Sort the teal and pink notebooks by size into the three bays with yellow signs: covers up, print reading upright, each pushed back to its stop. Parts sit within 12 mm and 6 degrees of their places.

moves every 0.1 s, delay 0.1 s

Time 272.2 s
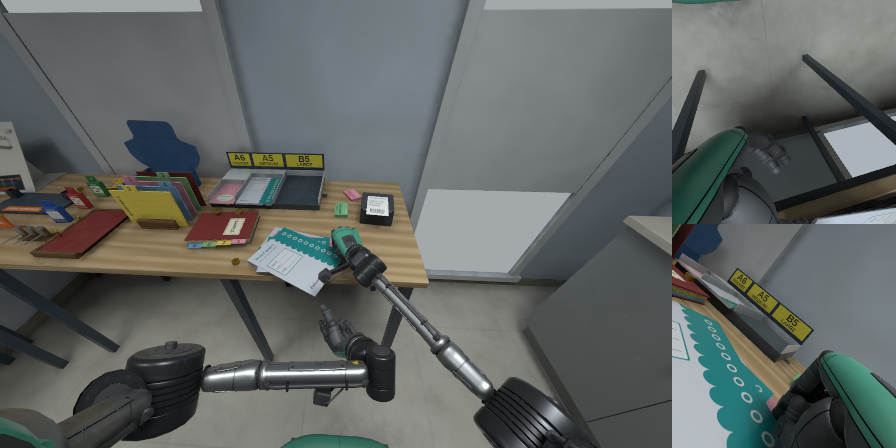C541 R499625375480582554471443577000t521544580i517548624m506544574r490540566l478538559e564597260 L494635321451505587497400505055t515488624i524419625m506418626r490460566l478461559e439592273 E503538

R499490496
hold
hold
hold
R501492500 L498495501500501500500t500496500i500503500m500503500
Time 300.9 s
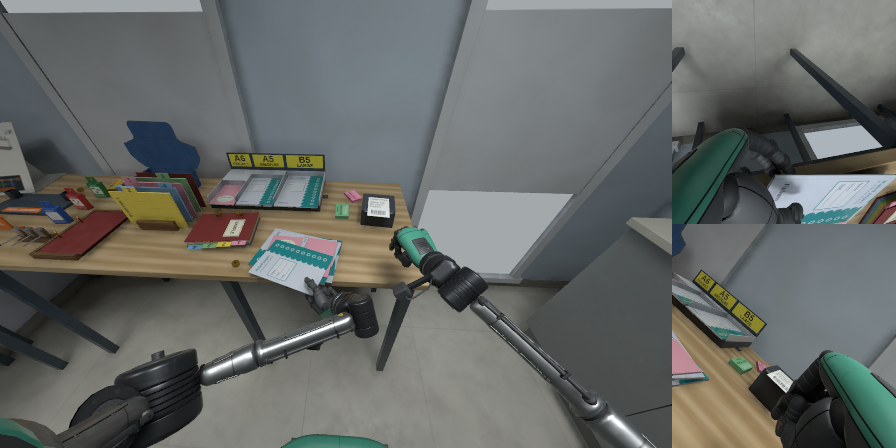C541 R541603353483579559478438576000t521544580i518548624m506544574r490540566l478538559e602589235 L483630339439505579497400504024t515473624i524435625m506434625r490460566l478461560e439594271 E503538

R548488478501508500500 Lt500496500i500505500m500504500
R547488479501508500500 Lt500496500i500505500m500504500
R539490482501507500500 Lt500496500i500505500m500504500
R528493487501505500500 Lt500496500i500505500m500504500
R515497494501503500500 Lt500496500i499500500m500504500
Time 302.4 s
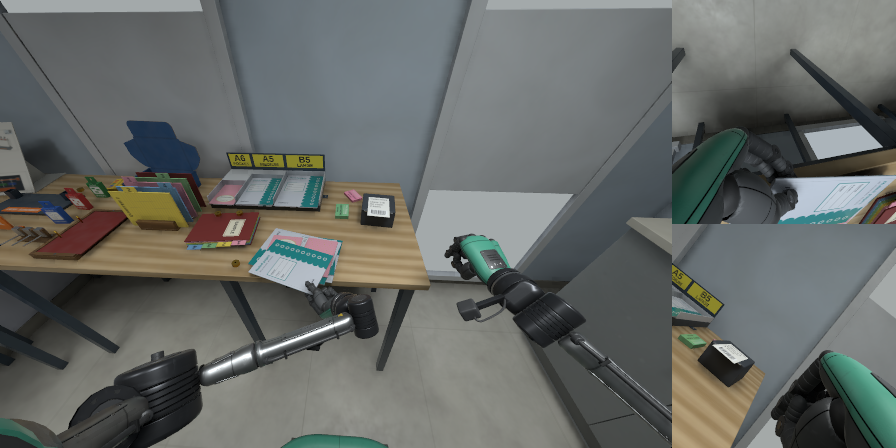C541 R569596340492577564490436576000t521544580i518548624m506544574r490540566l478538559e612579215 L483630339439505579497400504000t515459623i523445625m506445625r490460563l479461557e439594271 E503538

L500497500501500501500r500500497l500500498
L500494500503500502500r500500497l500500498
L500489499506500504500
L500484498508500505500t502483493r500499498l500499498
L501482498508501506500
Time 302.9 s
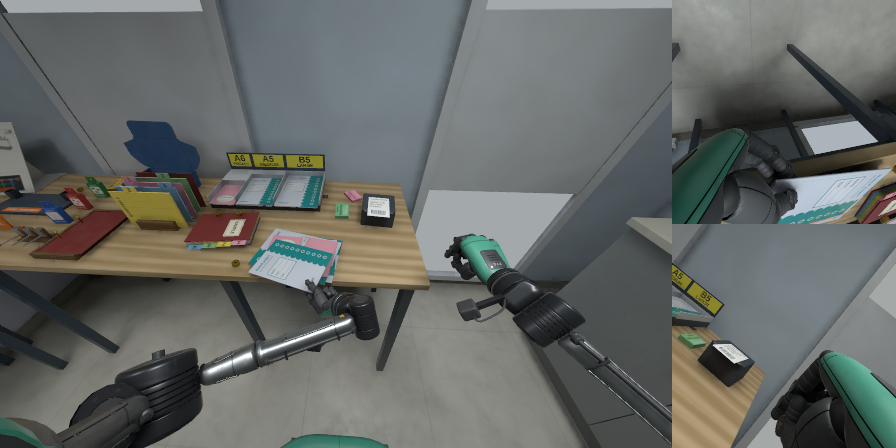C541 R569596340492577564490436576000t521544580i518548624m506544574r490540566l478538559e612579215 L483627339439500580500400500000t515459623i523445625m506445625r490460559l479460553e439594271 E503538

L502482498508503506500
L503484500507506505500r500499499l500499499
L505486502506509503500
L508487504504512502500
L510488505502515501500t501481492r499499499
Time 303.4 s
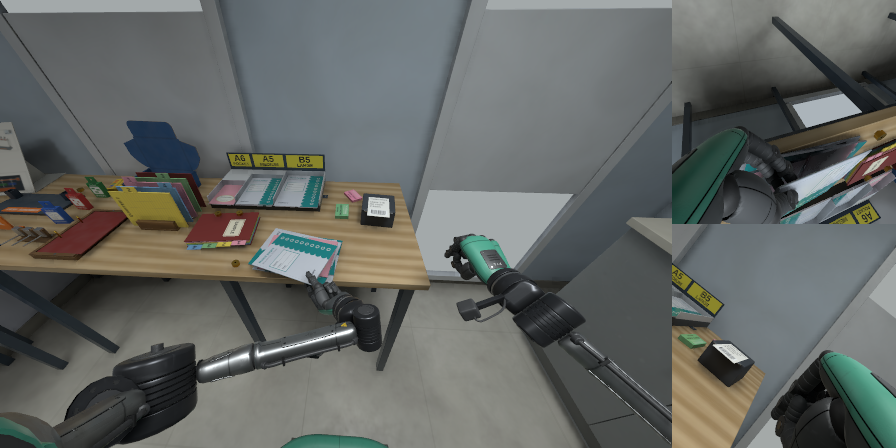C541 R569596340492577564490436576000t521544580i518548624m506544574r490540566l478538559e612579215 L485617339449484584508401486000t515460624i523445625m506446625r490458557l478458551e436592273 E503538

L511489507501518501500
L512490507501519501500
L512490507501519500500
L511490507501519500500
L511490508501519500500
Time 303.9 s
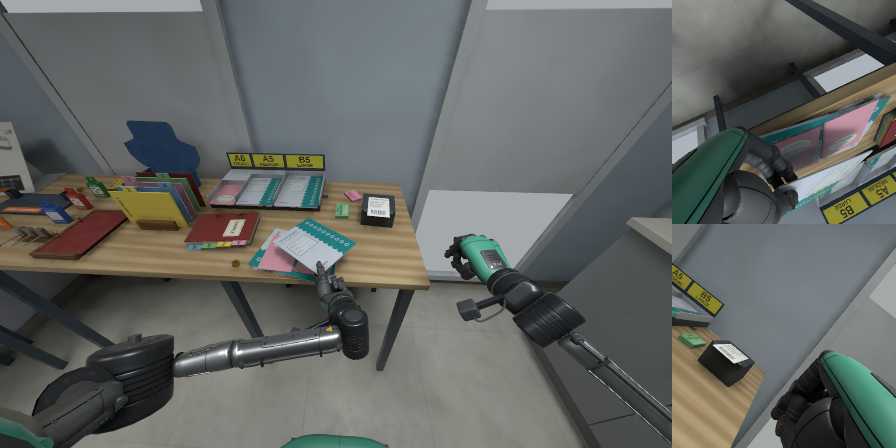C541 R569596340492577564490436576000t521544580i518548624m506544574r490540566l478538559e612579215 L491612343475482595504402483000t515460624i523445625m506446625r490458556l478458551e428589275 E503538

L511489508501519500500
L512489508501519500500
L512490508501518500500
L512490508501518500500
L511490508501519501500
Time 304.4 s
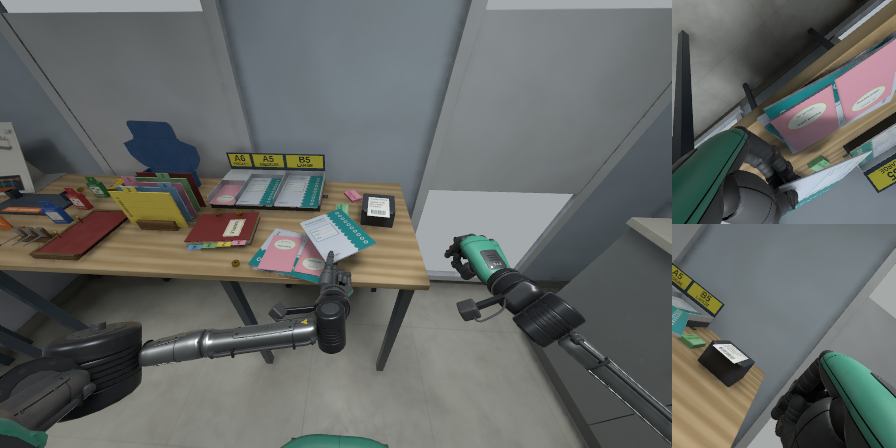C541 R569596340492577564490436576000t521544580i518548624m506544574r490540566l478538559e612579215 L499607347507481598498402481000t515460624i523445625m506446625r490458556l478458551e418583277 E503538

L512489508501519500500
L512490509501519500500
L512490509501519500500
L511490509501519500500
L509491507501516500500
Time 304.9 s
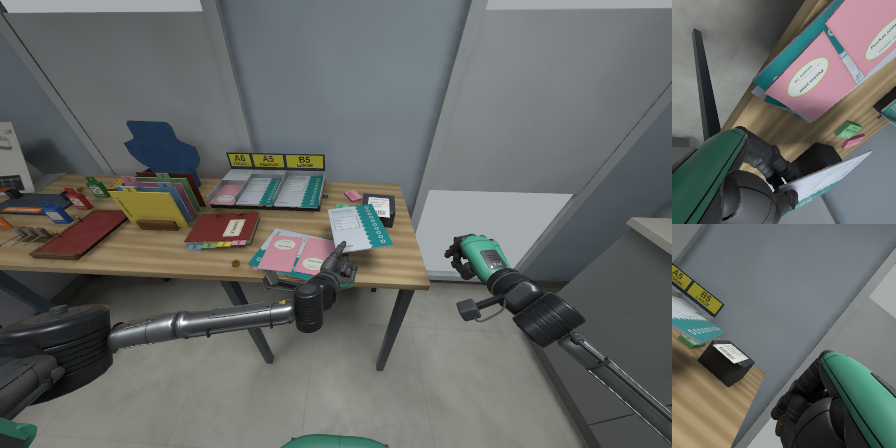C541 R569596340492577564490436576000t521544580i518548624m506544574r490540566l478538559e612579215 L506602351539480590492402482000t515460624i523445625m506446625r490458556l478458551e410574279 E503538

L507493505501511500500
L504496503500506500500t500481493i499506498m500508497
hold
hold
L500500500501500500500
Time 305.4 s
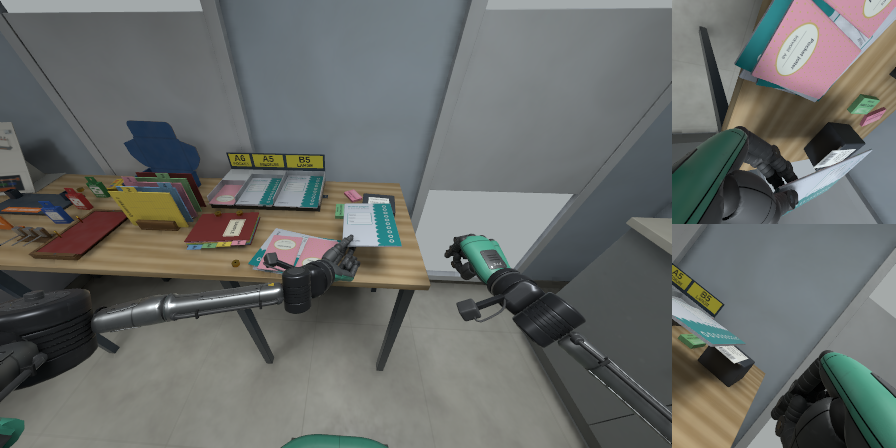C541 R569596340492577564490436576000t521544580i518548624m506544574r490540566l478538559e612579215 L510600353554480582489402483000t515460624i523444625m506446625r490458556l478458551e407569281 E503538

hold
hold
hold
B502504500
B506510500
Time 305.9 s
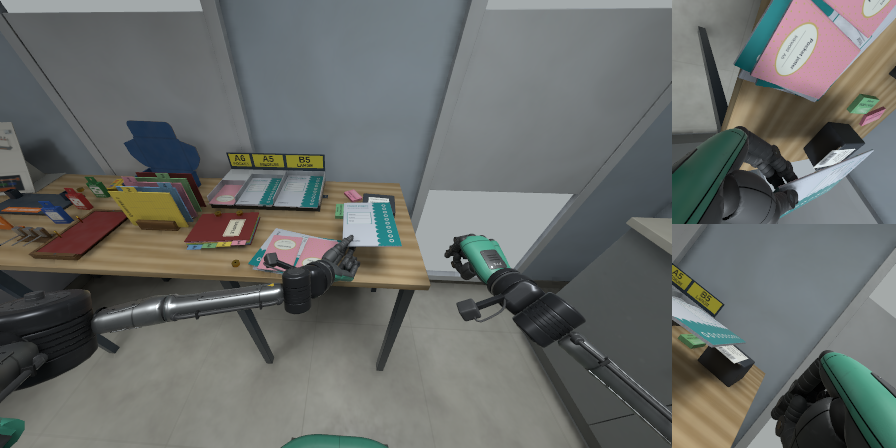C541 R569596340492577564490436576000t521544580i518548624m506544574r490540566l478538559e612579215 L510600353554480581489402483000t515460624i523444625m506446625r490458556l478458551e407570281 E503538

B510519500
B514527500
B519535500
B523541500
B525547500
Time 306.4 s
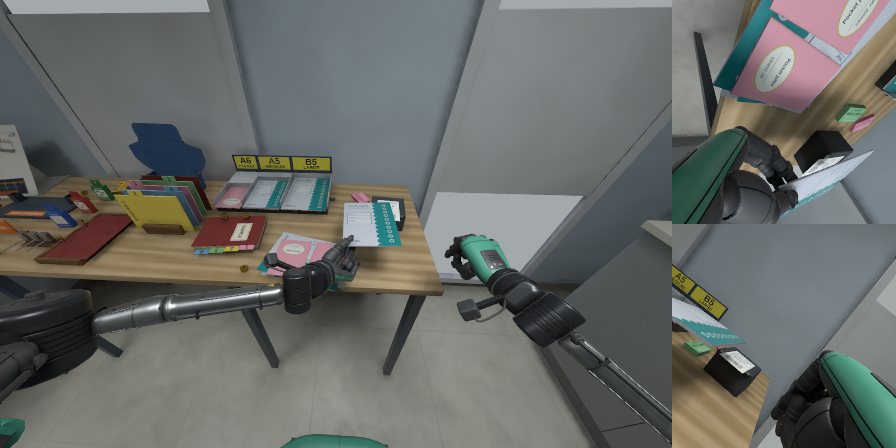C541 R568596341492576564490435576000t521544580i518548624m506544574r490540566l478538559e611579215 L510600353554480581489402483000t515460624i523444625m506446625r490458556l478458551e406570281 E503538

B528552500
B531557500
B533560501
B533563501
B534564500
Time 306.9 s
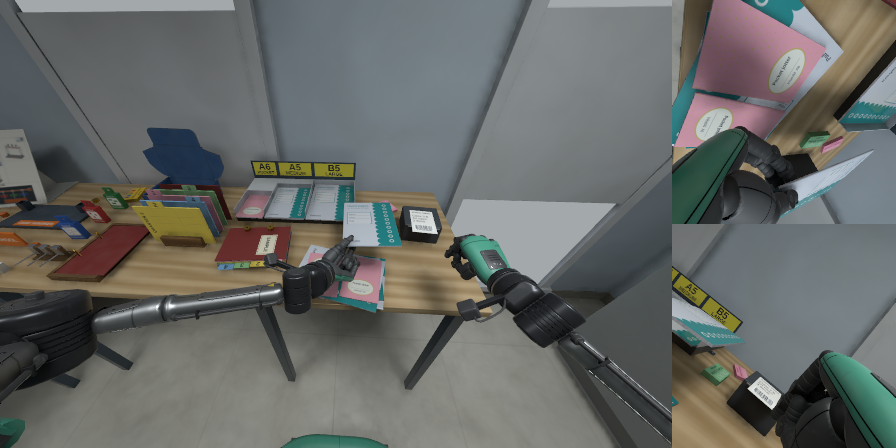C541 R569596340492577564490436576000t521544580i518548624m506544574r490540566l478538559e609579217 L510600353554480581489402483000t515460624i523444625m506446625r490458556l478458551e403570283 E503538

B535565500
B535564500
B533562500
B532558500
B530554500
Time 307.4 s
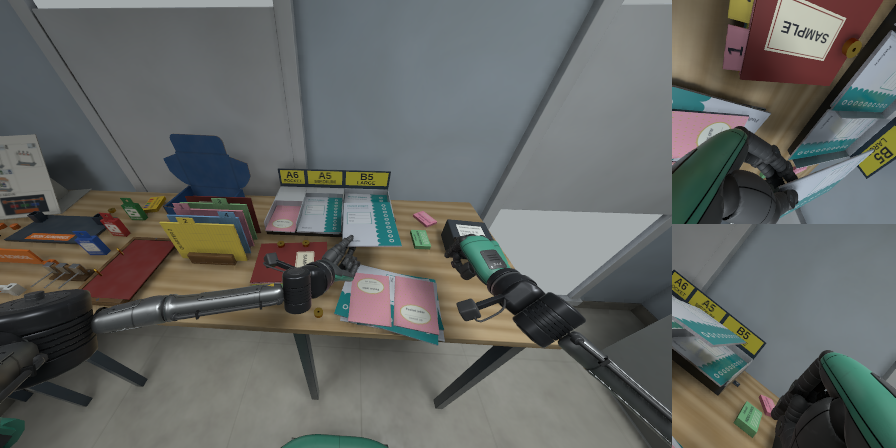C541 R569596340492577564490436576000t521544580i518548624m506544574r490540566l478538559e612579214 L510600353554480581489402483000t515460624i523444625m506445625r490458556l478458551e407569280 E503538

B527550500
Lt499482492m499509496 B523544500
B520538501
B517530500
B513523500
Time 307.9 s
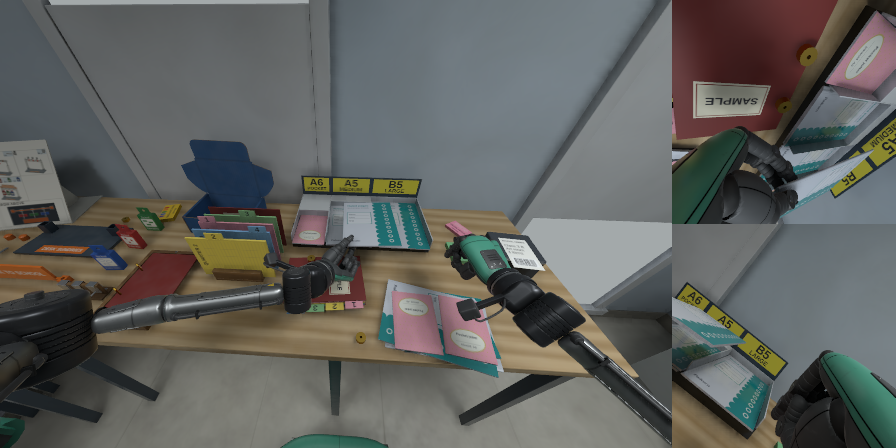C541 R569596340493577564490436576000t521544580i518548624m506544574r490540566l478538559e613579214 L510600353554480581489402483000t515460624i523444625m505446625r490458556l478458551e408569280 E503538

L502499499 B508515500
hold
hold
hold
hold
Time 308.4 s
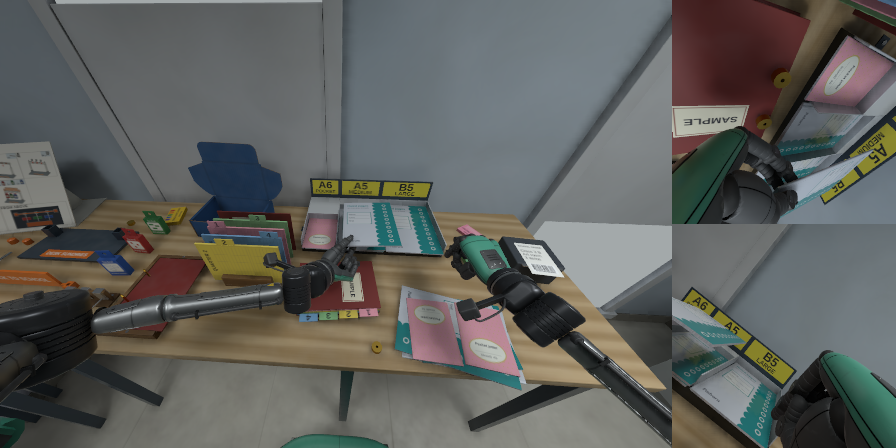C541 R569596340492577564490436576000t521544580i518548624m506544574r490540566l478538559e613579214 L510600353554480581489402483000t515460624i523444625m505446625r490458556l478458551e407569280 E503538

hold
hold
hold
hold
hold
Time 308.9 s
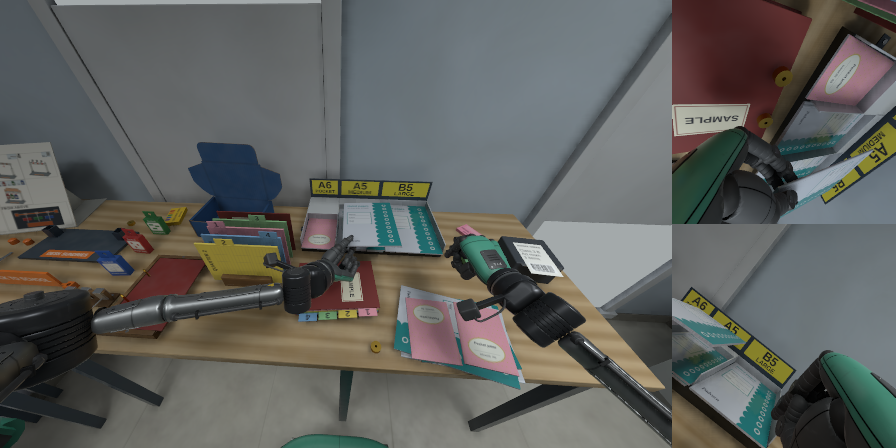C541 R569596340492577564490436576000t521544580i518548624m506544574r490540566l478538559e612579214 L510600353554480581489402483000t515460624i523444625m505446625r490458556l478458551e407569280 E503538

L504500502500497499500
L509502505499494498500
L517504510498490496500
L522505514498487495500
L526506515497485494500
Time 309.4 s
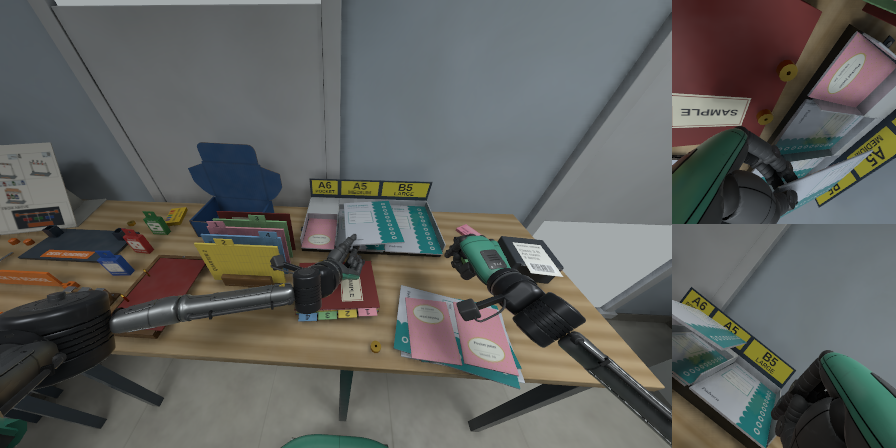C541 R569596340492577564490436576000t521544580i518548624m506544574r490540566l478538559e612579215 L514601356545479587487402483000t515460624i523444625m505446625r490458556l478458551e417575283 E503538

L527506515497483494500
L527506516497483494500
L526506516497484495500
L521509515497487495500
L516512512497490494500
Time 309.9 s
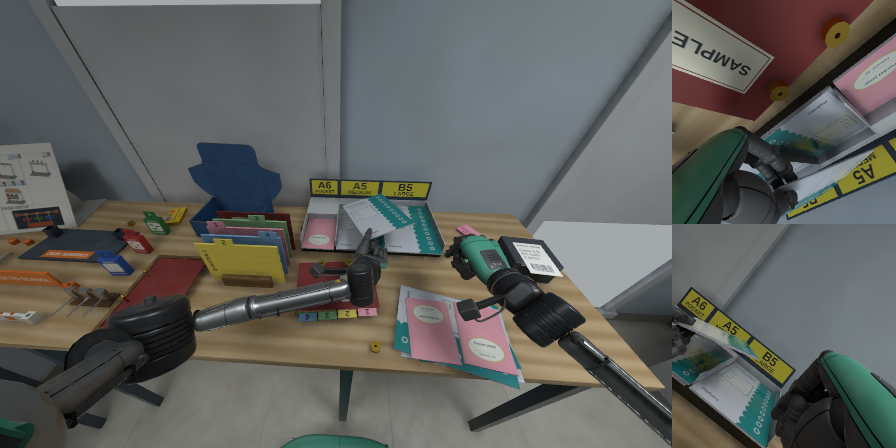C541 R569596340492577564490436576000t521544580i518548624m506544574r490540566l478538559e612579215 L525604364519481596483403484000t514460624i523444625m505446625r490458556l478458551e437581286 E503538

L508515510497494494500
L502516508497497495500
L494511505497499497500
L488503503498499500500
L484499501498499502500
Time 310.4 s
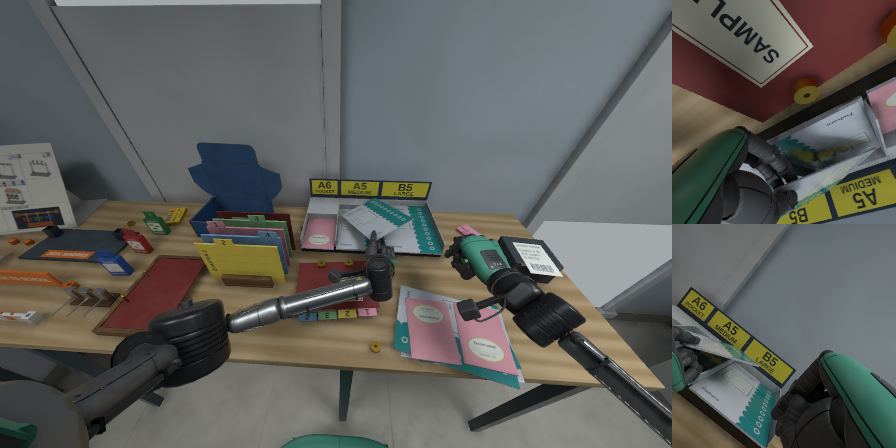C541 R569596340492577564490436576000t521544580i518548624m506544574r490540566l478538559e612579215 L528611369507486599476404488000t514460624i523445625m505446625r490458556l478458551e446582285 E503538

L484498501498499502500
L484499501498499501500
L485499501498499501500
L484499501498498502500
L484498501498498502500
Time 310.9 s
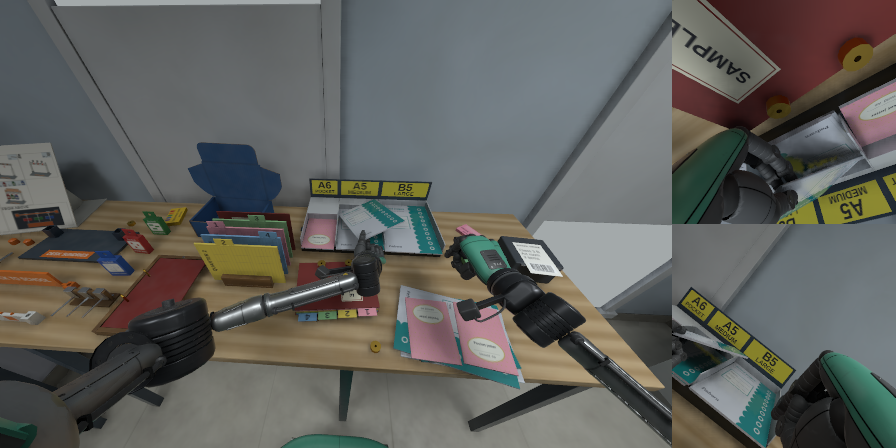C541 R569596340492577564490436576000t521544580i518548624m506544574r490540566l478538559e612579215 L521611370506490599479403491000t515460624i523444625m505446625r490458556l478458551e441582285 E503538

L484499501498498502500
L484499501
L484499501498498501500
L484499501498498502500
L485498501498498502500
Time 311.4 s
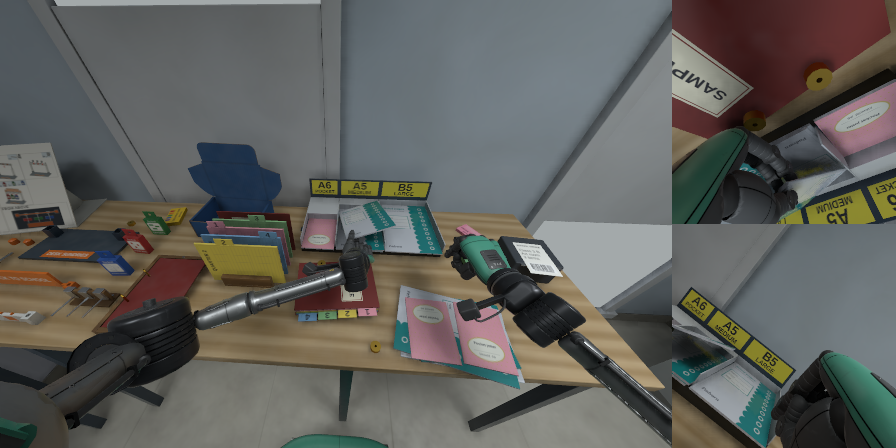C541 R569596340492577564490436576000t521544580i518548624m506544574r490540566l478538559e612579215 L512611370504494600482402495000t515460624i523444625m505446625r490458556l478458551e435581285 E503538

L486499501498499502500
L491499500495500503500
L496499500493500505500
L499499500491501506500
L500500500491502507500
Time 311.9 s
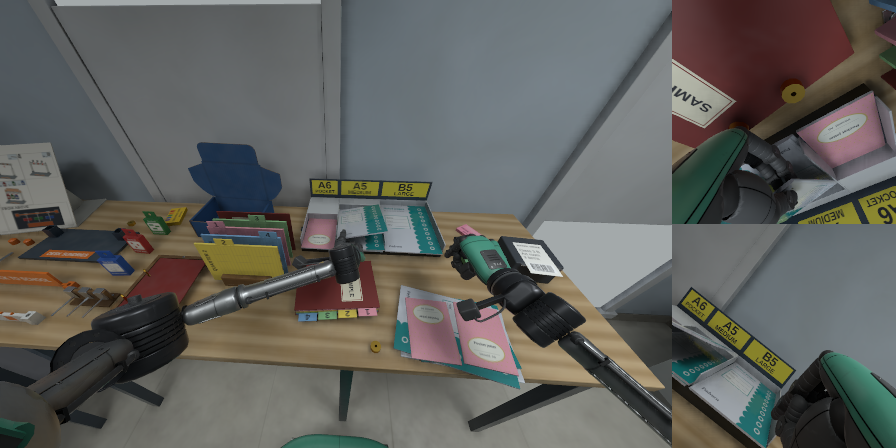C541 R569596340492577564490436576000t521544580i518548624m506544574r490540566l478538559e612579215 L507611371503502600487401502000t514460624i523444625m505446625r490458556l478458551e432579286 E503538

L500499500491502506500
L500499500491501506500
L499499501491501506500
L500500501490502506500
L500499501490502506500m500510495
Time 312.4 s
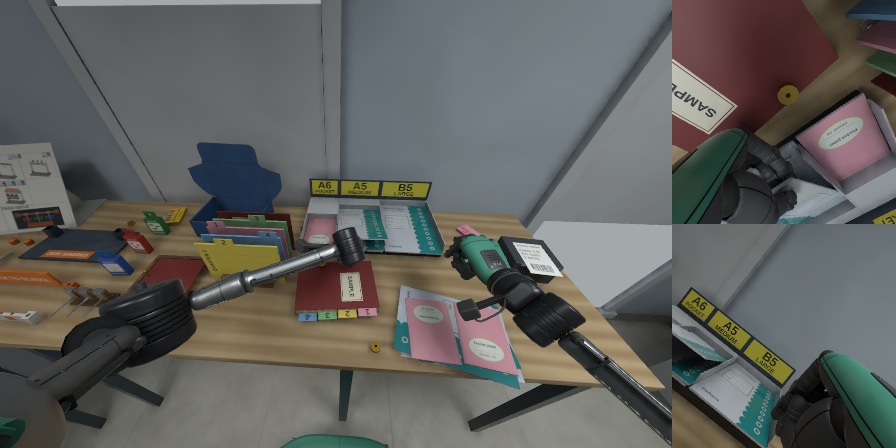C541 R569596340492577564490436576000t521544580i518548624m506544574r490540566l478538559e612579215 L507612371506519598499402519000t514459624i523445625m505445626r490458556l478458551e434575290 E503538

L500499500490502506500
L500502501488500505500
L500505501485499503500
L501507502483499502500
L500507502483499502500
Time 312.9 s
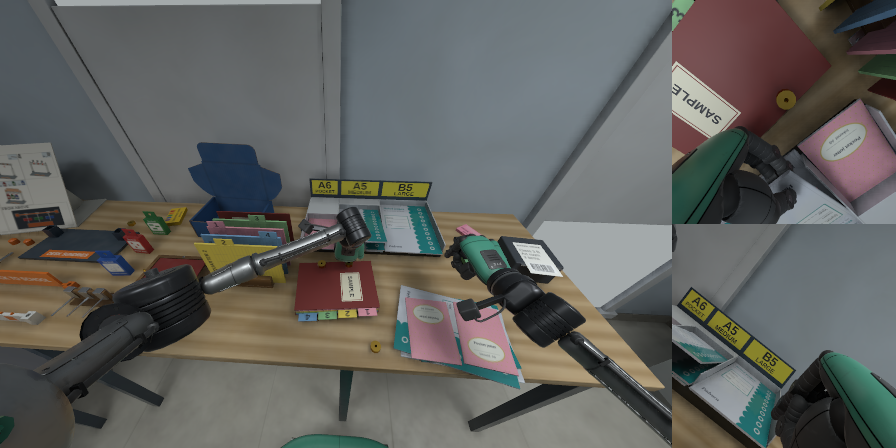C541 R569596340492577564490436576000t521544580i518548624m506544574r490540566l478538559e612579215 L507613371505539592508408539000t514458623i523444625m505445626r490458556l478458551e440571293 E503538

L500508502483499502500
L500507502484499502500t500485494i499509497
L501506501486499502500
L501504501490499501500
L500503500494500501500
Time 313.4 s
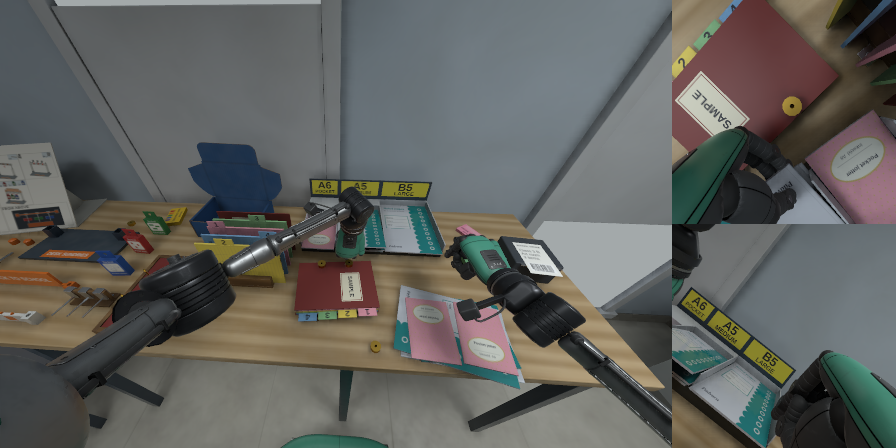C541 R569596340492577564490436576000t521544580i518548624m506544574r490540566l478538559e612579215 L507618371502565576510424564001t514459623i524441626m505445626r490458556l478458551e451566296 E503538

L499502500497500501500
hold
hold
L500500500499500500500t500488496i498509497m500508496
L500500500498499499500t500496499i499503499m500503499
L500500500498498498500t500501500i500499500m500499500
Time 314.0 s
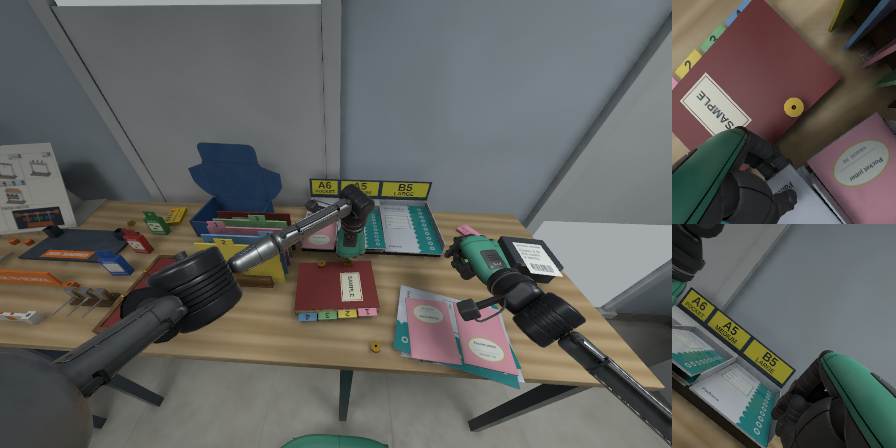C541 R569596340492577564490436576000t521544580i518548624m506544574r490540566l478538559e612579215 L507619371502566575510425566002t514459624i525440626m505445626r490458556l478458551e451566296 E503538

L499500500499497497500t500501500i500499500
L498500500499497496500t500502500i500499500m500499499
L495499498499497497500t500502500i500498500m500498499
L489499495498498498500t501504500i500496500m500495499r500501501l500501501
L483499492497499499500t501505500i499498499m501495499r501503503l500500503
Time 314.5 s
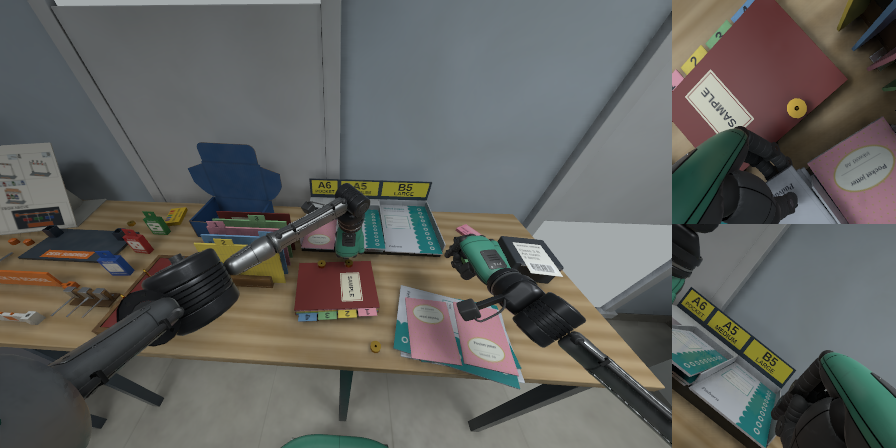C541 R569596340492577564490436576000t521544580i518548624m506544574r490540566l478538559e612579215 L505619371501568574502426568009t514463624i525437626m505441626r490458556l478458551e448568296 E503538

L479499491i499502499m501496499r500502506l500501504
L479499491498500500500l501503504
L483500492497500500500m501500499r500500503l501502504
L488499495m501501499r500500502l501501503
L494500497m500502500r500500502
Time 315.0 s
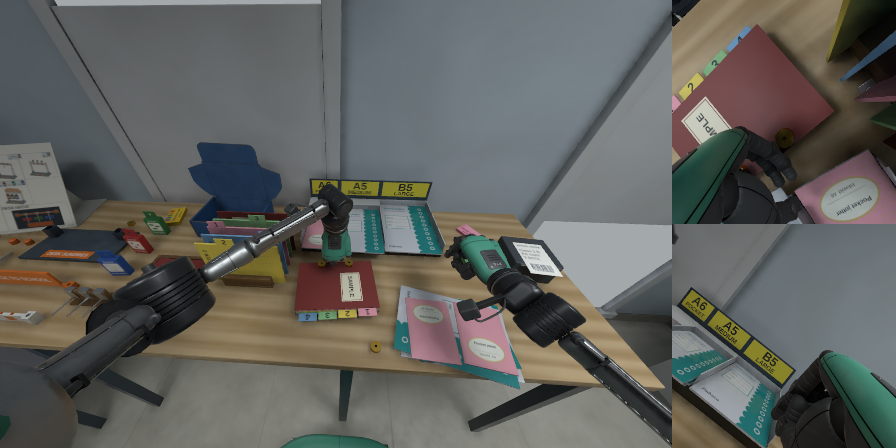C541 R569596340492577564490436576000t521544580i518548624m506544574r490540566l478538559e612579215 L496619366502571570501430571015t514467624i524438625m506436625r490460562l478461557e439570294 E503538

L498500499r500500502l500500502
Lr500500502
Lr500500502
hold
L505499499499503501500
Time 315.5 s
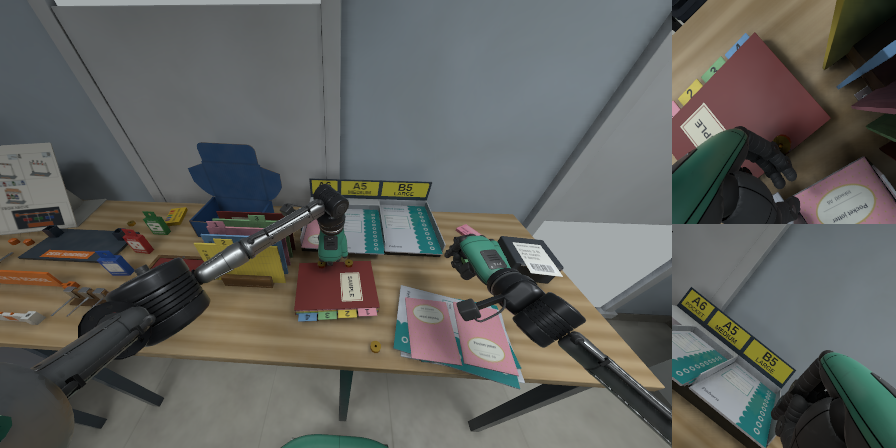C541 R569596340492577564490436576000t521544580i518548624m506544574r490540566l478538559e612579215 L495619366502571570501430571014t514467624i524438625m506438625r490460566l478461559e438570294 E503538

L511498498499507501500
L520498497498512500500
L526497496497516500500
L529496496497519501500
L530496496497520501500
